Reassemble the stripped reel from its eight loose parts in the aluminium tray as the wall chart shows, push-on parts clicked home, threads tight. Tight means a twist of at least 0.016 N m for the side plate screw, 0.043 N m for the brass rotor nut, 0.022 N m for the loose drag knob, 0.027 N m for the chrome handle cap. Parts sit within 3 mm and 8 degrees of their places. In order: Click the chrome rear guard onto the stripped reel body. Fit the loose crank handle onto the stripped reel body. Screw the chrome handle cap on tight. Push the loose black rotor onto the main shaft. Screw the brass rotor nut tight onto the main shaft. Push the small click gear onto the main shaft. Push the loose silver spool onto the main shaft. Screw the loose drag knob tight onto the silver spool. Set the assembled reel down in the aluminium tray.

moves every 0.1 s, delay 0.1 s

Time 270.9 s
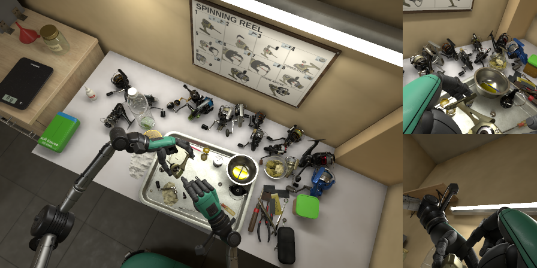C569 R493708287438526574490404526018t515523624i515571626m506543574r490541566l478540559e532736166 L486713305547569445427494431081t515500624i523404625m506403625r490457556l478458551e392706256

R522496478495500505500 L503504499504505502500t502463497i499522501
R517499484490500510500 L506509499508510504500
R512503492487500513500 L508512501511513505500
R510505496487501514500 L508513501511514505500
R508506497487501514500 L507512500511514505500
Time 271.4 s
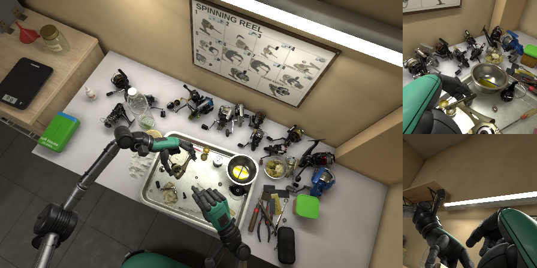C569 R502708279435527571503408539018t515523624i515571626m506543574r490541566l478540559e539734156 L487717305536577447419498442081t515500624i524404626m506403625r490457556l478458551e397704259

R508506497487501513500 L507513500511514505500
R508506497487500513500 L507513500512514505500
R509506497487500513500 L508513500512514505500
R509506497486501513500 L508513499511514505500
R509506497486501513500 L507512500511514505500
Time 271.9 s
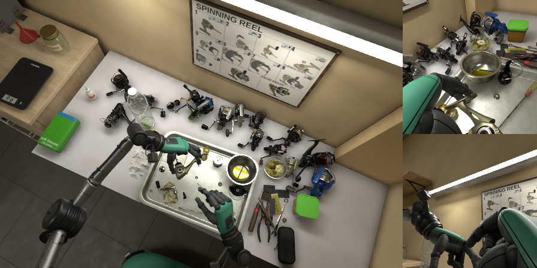C569 R506711278429527566524422558018t515523624i515571626m506543574r490541566l478540559e546730151 L490725306516589457407499464081t515500624i524404626m506403625r490457556l478458551e404700261

R508506497487501513500 L507513499511514505500
R509507497487501513500 L507512500511514505500
R508507497487501513500 L507513499511514505500
R509506497487500513500 L507513499512513505500
R508506496487500514500 L507514499512513504500
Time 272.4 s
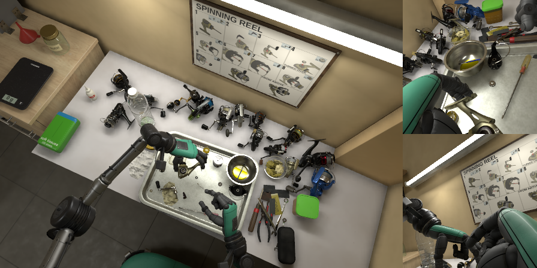C569 R510714276425524561541445573018t515523624i515571626m506543574r490541566l478540559e555723148 L493732306500596472401496487081t515500624i524404626m506403625r490457556l478458551e411698262

R509506496487500513500 L507513499511514505500
R508507497486501513500 L506513499511514505500
R509507497487501513500 L505514499511513505500
R508507497487500513500 L504516499507508503500
R507507496487500513500e520474502 L502517499
